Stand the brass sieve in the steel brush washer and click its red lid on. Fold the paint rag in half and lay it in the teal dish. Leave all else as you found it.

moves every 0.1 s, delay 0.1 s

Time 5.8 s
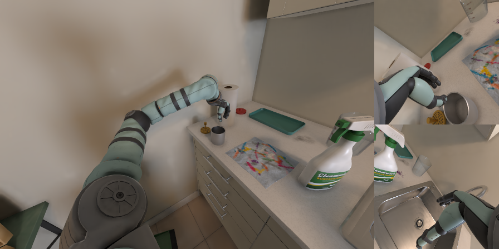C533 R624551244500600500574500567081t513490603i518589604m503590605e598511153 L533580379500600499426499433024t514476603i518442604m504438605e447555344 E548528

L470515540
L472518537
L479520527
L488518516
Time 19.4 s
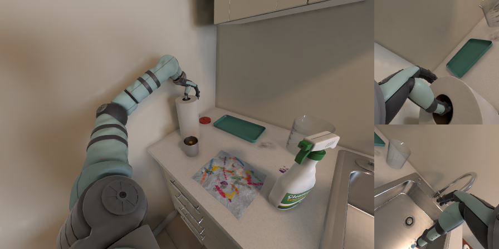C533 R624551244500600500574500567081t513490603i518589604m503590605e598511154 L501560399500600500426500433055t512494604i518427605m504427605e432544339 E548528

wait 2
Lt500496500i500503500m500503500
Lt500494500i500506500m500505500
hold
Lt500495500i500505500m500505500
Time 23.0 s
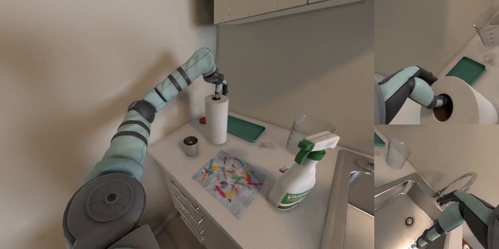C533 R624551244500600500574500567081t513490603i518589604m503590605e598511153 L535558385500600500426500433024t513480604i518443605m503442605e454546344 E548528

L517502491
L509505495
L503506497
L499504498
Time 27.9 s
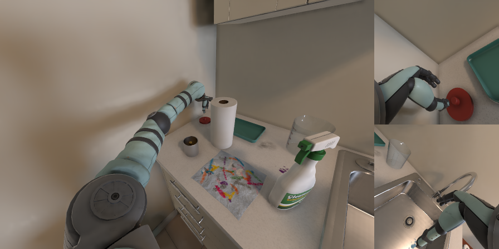C533 R624551244500600500574500567081t513490603i518589604m503590605e598511153 L520596429503600508465508407040t513487604i518435605m503434605e466561344 E548528

L499514499
hold
hold
L499498498
L499500498t500497500i500503500m500503500
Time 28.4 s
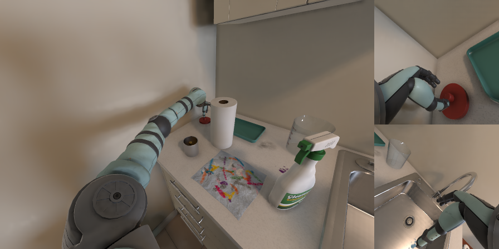C533 R624551244500600500574500567081t513490603i518589604m503590605e598511153 L519600429503600508468508406040t513487604i518435605m503434605e466562344 E548528

L499506497t500495500i500505500m500505500
L499513496500499500500i500505500
L499516497t500495500i500505500m500505500
L499514497t500496500i500505500m500505500
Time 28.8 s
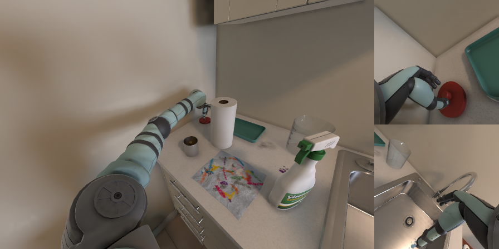C533 R624551244500600500574500567081t513490603i518589604m503590605e598511153 L519603429502600508469508405032t513483604i518439605m503438605e465564344 E548528

L499507498t500496500i500505500m500505500
L499501498t500496500i500505500m500505500
Lt500496500i500505500m500505500
Lt500496500i500505500m500505500
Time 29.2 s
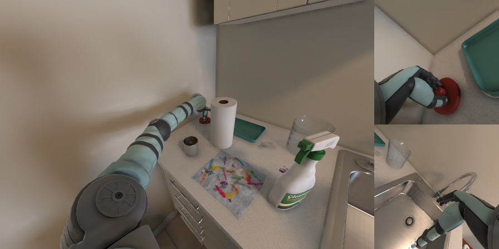C533 R624551244500600500574500567081t513490603i518589604m503590605e598511154 L519608429502600508469508405021t513479604i518445605m503444605e465566344 E548528

Lt500496500i500506500m500505500
Lt500496500i500500499m500505500
Lt500495500i500499500m500505500
Lt500497500m500501500
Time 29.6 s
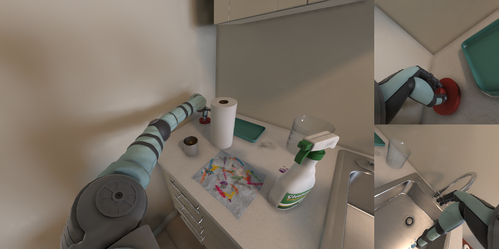C533 R624551244500600500574500567081t513490603i518589604m503590605e598511154 L519608429502600508469508405014t513475605i518448605m503450606e465566344 E548528

Lt500494498i500506499m500502499
Lt500489496i500511497m500504497
Lt501485495i499513496m501507497
Lt501485495
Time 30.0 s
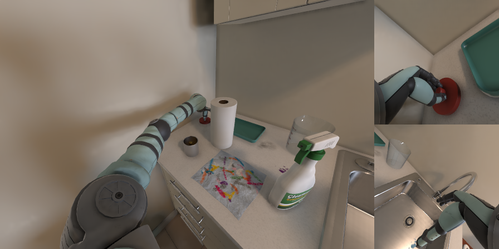C533 R624551244500600500574500567081t513490603i518589604m503590605e598511154 L519608429502600508469508405010t513473604i518450605m503450605e465566344 E548528

Lt501487496i499509497
Lt500488496i500507498m500505498
L499497498t500490497i500506498m500504498
L497489496500501500500
L492480493500503499500
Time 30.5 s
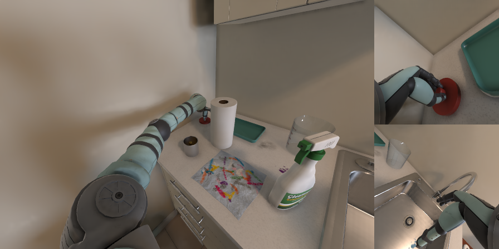C533 R624551244500600500574500567081t513490603i518589604m503590605e598511153 L519607428502600508469508405010t513473604i518451605m504450605e464566344 E548528

L482476484501504499500e464489501
L473476473500506500500t501489497i499507498m500505498
L470479465499506500500t501487496i499508497
L473480461500505500500t501486495i499509497m500506498
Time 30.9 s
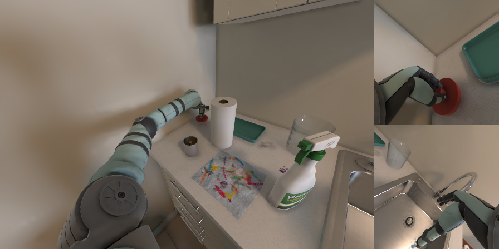C533 R624550244500600500574500567081t513490603i518589604m503590605e598511153 L510598420503600509462509408010t513473604i518451605m503450605e443559342 E548528

L478481458t501485495
L483482455
L488482453498499500500m501506497
L491481453498497500500
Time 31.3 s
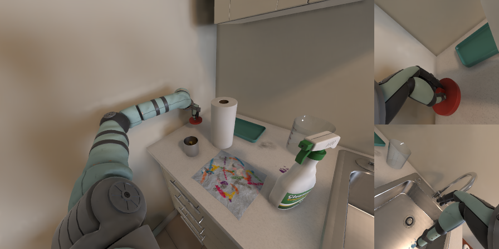C533 R624550244500600500574500567081t513490603i518589604m503590605e598511154 L502591404504599510459510409010t513473604i518451605m503451605e429550338 E548528

L493479453499494500500
L494479453499491500500
L493479453499489500500
L493479454499487500500
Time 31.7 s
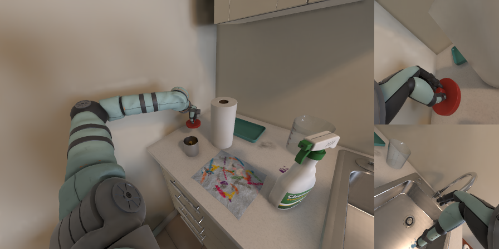C533 R624550244500600500574500567081t513490603i518589604m503590605e598511154 L499582382503600509470510405010t513473604i518451605m504450605e420532329 E548528

L492480455499486500500
L491484458499486500500
L492492469499489500500
L494499480499492500500
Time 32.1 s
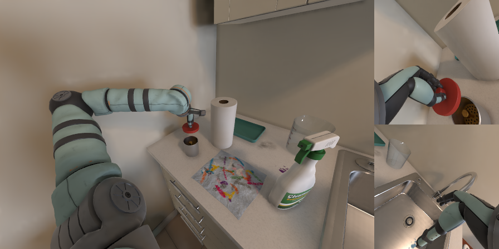C533 R624551244500600500574500567081t513490603i518589604m503590605e598511154 L495576363501600509489510401010t513473604i518451605m504450605e418526325 E548528

L496501490
Lt500490497i499506498m500504498
hold
hold
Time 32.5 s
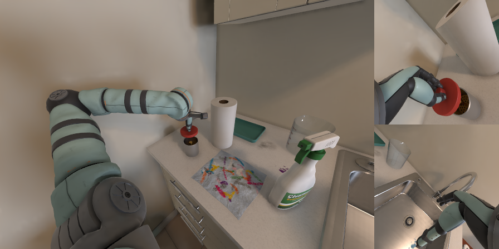C533 R624551244500600500574500567081t513490603i518589604m503590605e598511154 L494576360501600509494509401010t513473604i518451605m504450605e418526325 E548528

L500508498
L500518498
L500521499
L500522499
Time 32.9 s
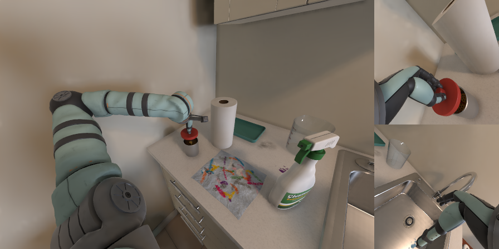C533 R624551244500600500574500567081t513490603i518589604m503590605e598511154 L495582360501600509494509401010t513473604i517451605m503450605e419529327 E548528

L499519499
L499515499
L499511499
L500507499
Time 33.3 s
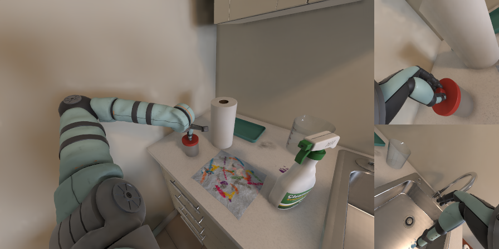C533 R624550244500600500574500567081t513490603i518589604m503590605e598511154 L495589360501600509494509401010t513473604i517451605m503450605e419532328 E548528

L500506499
L499507498t501489497i500507497m500505498
L499510499t501488497i500509497m500506498
L499511500t501487496i499511496
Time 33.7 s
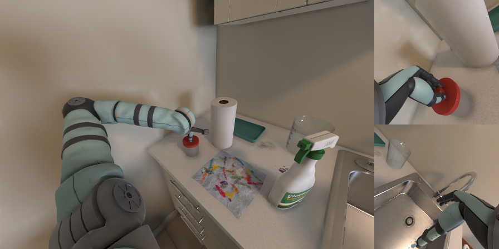C533 R624551244500600500574500567081t513490603i518589604m503590605e598511155 L495592360501600509494509401010t513472604i518450605m503449605e420534330 E548528

L499511500t501487496i499512496
hold
L498511501
hold
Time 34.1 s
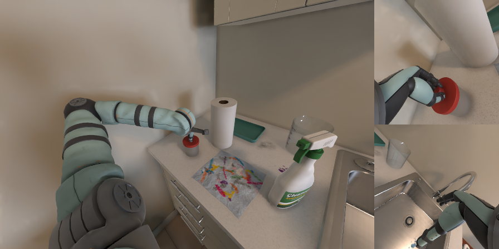C533 R625551244500600500574500567081t513490603i518589604m503590605e599511155 L495592360501600509494509401009t513471603i518449606m503448606e420534331 E548528

hold
L498508501t501491497i499509497m501506498
L498505501t500497499i500503499m500502499
L498502501t500501500i500499500m500499500
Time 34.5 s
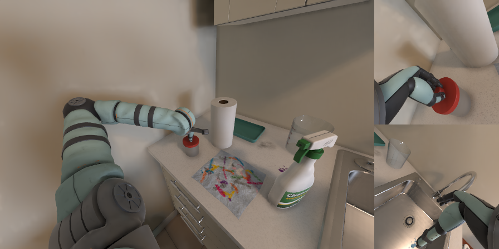C533 R625551244500600500574500567081t513490603i518589604m503590605e599511155 L495592360501600509494509401010t513471604i518449606m503448606e420534330 E548528

L498497500t500501500i500498500m500498500
L499489499t500502500i500498500m500497500
L499479499t500502500i500497500m500497500
L498472499t500505500i500493500m500494500
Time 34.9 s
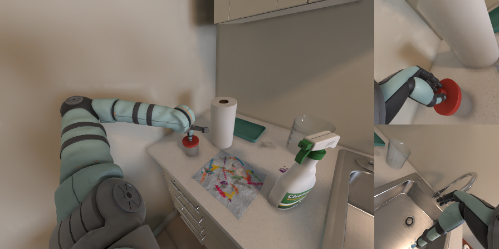C533 R624550244500600500574500567081t513490603i518589604m503590605e598511154 L495587359501600508494508401015t513474604i518447606m503446606e419531328 E548528

L498472498t500509501i500491500m500492500
L499483498
L500494500m501496500
hold
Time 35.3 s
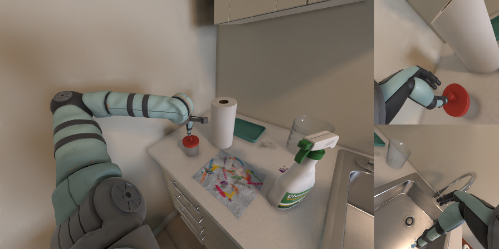C533 R624550244500600500574500567081t513490603i518589604m503590605e598511154 L495580360501600509494509401031t513482605i518438606m503438606e418528326 E548528

hold
hold
hold
L504488505500504500500t500505500i500496500m500496500
L509477514499509500500t500510500i500491500m500491500
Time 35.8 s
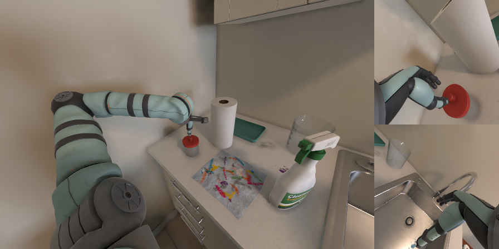C533 R624550244500600500574500567081t513490603i518589604m503590605e598511154 L495580360501600508493508401032t513483605i518438606m504438606e419528326 E548528

L513468520499513500500t500512500i500489500m500489500
L516462523499515501500
L518458524499514501500
L520458523499513500500
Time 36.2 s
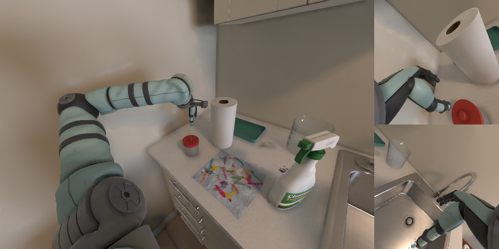C533 R624550244500600500574500567081t513490603i518589604m503590605e598511154 L502565369501600506474506404054t513494605i518427606m504427606e423534332 E548528

L526461520499511500500
L533465517499509500500
L541472513499508501500
L546480509499506501500
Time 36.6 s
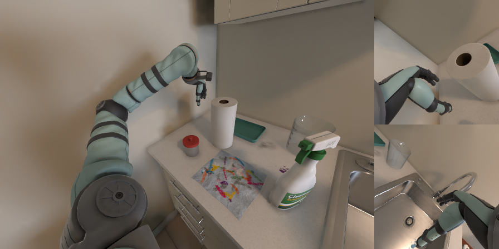C533 R624550244500600500574500567081t513490603i518589604m503590605e598511154 L514549378501600502458503409056t513495605i518427606m504427606e443542342 E548528

L549488507500504501500
L547495507500502500500
L535503505500501500500
L522508504
